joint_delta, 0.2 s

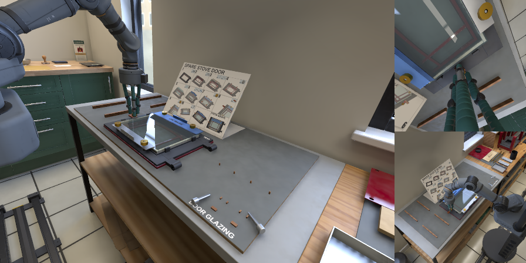R joints -62 44 53 82 -14 54 90, 551 279 59, 0 0 -100, -100 -8 0, 23. Torso joints 788. Base. Camera 123 -526 385, 67 61 -43, 69 -72 7

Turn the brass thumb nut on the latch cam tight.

R456556514468494522757491
